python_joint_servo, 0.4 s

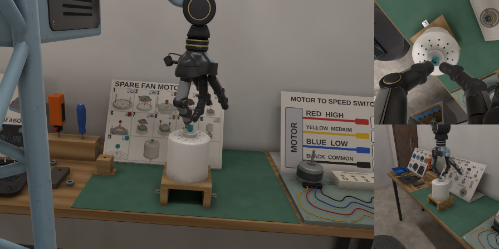R joints -20 70 -57 117 -95 -53 124, 566 -234 1029, 0 1 -100, 84 -54 -1, 8, tips 0 -17 176, 30 124 157, 0 15 178, -30 124 157. Torso joints 797. Base. Camera -286 -278 1285, 95 6 -32, 9 -99 6
arm.servo_j([-0.355, 1.226, -0.997, 2.048, -1.659, -0.921, 2.156])
arm.gripper.move(0.008)
arm.move_thumb(0.000, -0.017, 0.176)
arm.move_index(0.030, 0.124, 0.157)
arm.move_middle(0.000, 0.015, 0.178)
arm.move_ring(-0.030, 0.124, 0.157)
torso.move(0.797)
base.move(0.000, 0.000, 0.000)

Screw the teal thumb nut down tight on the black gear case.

arm.servo_j([-0.381, 1.265, -1.037, 2.048, -1.631, -0.967, 2.806])
arm.gripper.move(0.009)
